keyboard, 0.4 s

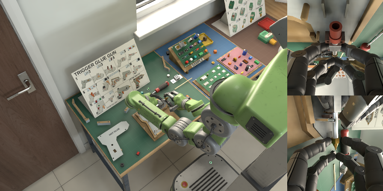R 145 1225 863, -50 56 66, -34 -83 44, 17, tips 19 -13 147, 18 20 147, -18 8 147, -18 -6 148. L 86 1213 827, 55 71 44, -61 -1 79, 13, tips 18 14 145, 18 -15 145, -18 -5 145, -18 4 145. Base. Camera 2009, 0 81 58, 100 0 0

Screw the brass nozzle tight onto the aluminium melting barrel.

R> r1 w1 k7 l6 x17 thumb 0 20 -12 index 0 -33 -15 middle 0 -27 -19 ring 0 29 -20 L> x13
